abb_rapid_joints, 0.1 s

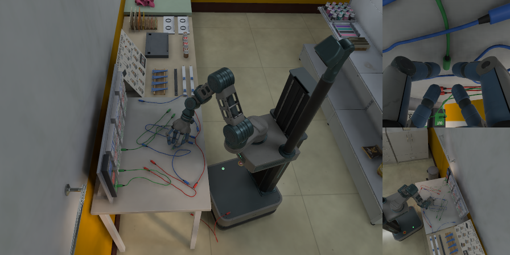R joints -23 93 31 128 -39 24 -132, 484 -118 843, 50 31 -81, 12 90 42, 32, tips 0 -25 157, 25 0 158, 0 25 157, -25 0 157. Torso joints 576. Base. Camera 750 764 2189, -23 -57 -79, -94 33 4
MoveAbsJ [-22.6,93.3,30.7,128.5,-38.7,24.1,-131.7], vmax, fine, tool0;
g_MoveTo 31.6;
Set_thumb [0.0,-25.3,157.2];
Set_index [25.5,0.0,157.5];
Set_middle [0.0,25.3,157.5];
Set_ring [-25.3,0.0,157.2];
Set_torso [575.5];
Set_base [0.0,0.0,0.0];

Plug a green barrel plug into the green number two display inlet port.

MoveAbsJ [-23.1,94.7,33.2,129.8,-38.8,19.8,-132.6], vmax, fine, tool0;
g_MoveTo 31.7;
Set_thumb [0.0,-25.0,157.6];
Set_index [26.2,0.0,157.4];
Set_middle [0.0,25.4,157.8];
Set_ring [-25.4,0.0,157.1];
